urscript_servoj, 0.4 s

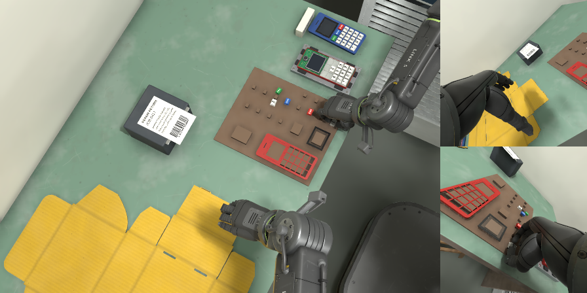R joints 77 47 -110 126 26 -75 100, 446 -140 813, 1 0 -100, 100 -6 1, 4, tips 15 27 90, 15 51 92, 5 36 62, -8 34 55, -18 33 50. L joints 119 55 -115 127 66 -69 78, 484 176 1011, 0 0 -100, -100 0 0, 81, tips 13 10 103, 18 -89 104, 3 -90 105, -11 -90 102, -24 -88 86. Torso joints 687. Camera 378 309 2010, 22 -22 -95, -88 -47 -9
servoj([1.3501, 0.8221, -1.9149, 2.2031, 0.4455, -1.3134, 1.7374]) # right
rq_move(242) # right
set_thumb([0.015, 0.027, 0.090]) # right
set_index([0.015, 0.051, 0.092]) # right
set_middle([0.005, 0.036, 0.062]) # right
set_ring([-0.008, 0.034, 0.055]) # right
set_little([-0.018, 0.033, 0.050]) # right
servoj([2.0775, 0.9519, -2.0006, 2.2203, 1.1561, -1.2014, 1.3658]) # left
rq_move(0) # left
set_thumb([0.013, 0.010, 0.103]) # left
set_index([0.018, -0.089, 0.104]) # left
set_middle([0.003, -0.090, 0.105]) # left
set_ring([-0.011, -0.090, 0.102]) # left
set_little([-0.024, -0.088, 0.086]) # left
set_torso([0.687])

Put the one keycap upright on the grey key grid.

servoj([1.3496, 0.8205, -1.9121, 2.2017, 0.4494, -1.3193, 1.7419]) # right
rq_move(255) # right
set_thumb([0.015, 0.032, 0.090]) # right
set_index([0.016, 0.045, 0.092]) # right
set_middle([0.005, 0.036, 0.063]) # right
